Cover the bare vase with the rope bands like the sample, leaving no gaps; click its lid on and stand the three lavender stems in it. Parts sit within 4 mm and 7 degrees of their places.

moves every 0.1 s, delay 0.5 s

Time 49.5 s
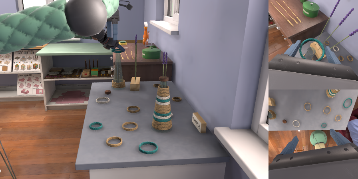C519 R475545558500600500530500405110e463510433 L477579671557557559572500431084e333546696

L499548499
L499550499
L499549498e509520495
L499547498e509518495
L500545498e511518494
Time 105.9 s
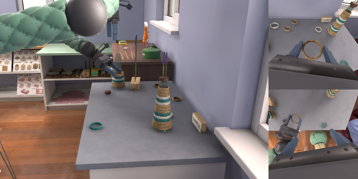C519 R474545558500600500530500405110e464510433 L480596592578557476470500404068e347542692

L497481556500492500500
L497482556501492500500
L497486555501492500500
L497489552500493500500
L498492548500493500500
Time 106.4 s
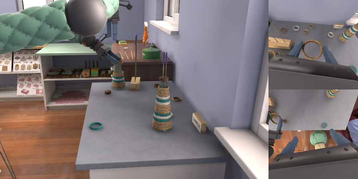C519 R475545558500600500530500405110e464510433 L479586622581557488485500401068e330537697

L498495541500494500500
L498498533501495500500e498498500
L498499525
L498500517500498500500
L498500512500498500500
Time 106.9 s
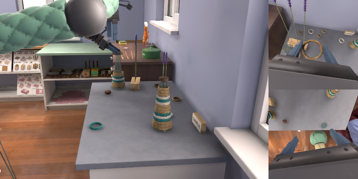C519 R475545558500600500530500405110e464510433 L478579651582558499499500400068e317535700

L499500507
L500499503
L500499500
hold
hold
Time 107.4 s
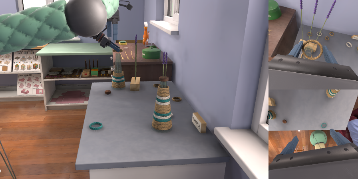C519 R475545558500600500530500405110e463510433 L478579667582558504505500400068e312535701

hold
hold
L499498498
L500497497
L500497497
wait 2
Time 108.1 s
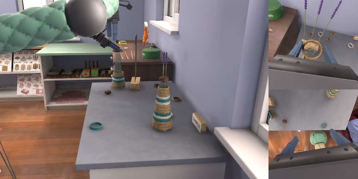C519 R475545558500600500530500405110e463510433 L478580670582558506507500400068e311535701

L499507498
L498518498
L498532499
L499542499
L499549499
L499551498
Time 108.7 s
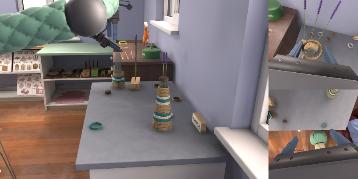C519 R475545558500600500530500405110e463510433 L478579669582558506507500400068e311535701

L499543499500499499500
L499532499
L499520499
L499512498500500500517e512504498
hold
